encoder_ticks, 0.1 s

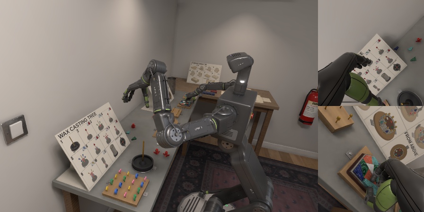R joints 66 80 -82 77 97 -35 -33, 501 -556 27, 10 -23 -97, 94 35 1, 5, tips 17 32 107, 18 59 109, 6 44 68, -10 41 61, -21 40 55. L joints 83 67 -31 104 77 -110 27, 425 391 361, 1 0 -100, -100 -1 -1, 96, tips 15 12 123, 21 -106 124, 4 -106 125, -13 -107 122, -28 -104 102. Torso joints 419. Base. Camera -108 1107 736, 45 -80 -40, -85 -52 7
2805,2956,1115,2919,3149,1653,1670,5,17,32,107,18,59,109,6,44,68,-10,41,61,-21,40,55,2993,2811,1694,3233,2930,800,2350,96,15,12,123,21,-106,124,4,-106,125,-13,-107,122,-28,-104,102,419,0,0,2048

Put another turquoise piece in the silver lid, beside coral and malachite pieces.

2806,2952,1115,2919,3142,1652,1677,1,17,34,105,19,55,107,6,44,68,-10,41,60,-21,40,55,2993,2811,1694,3233,2930,800,2350,96,15,12,123,21,-106,124,4,-106,125,-13,-107,122,-28,-104,102,419,0,0,2048
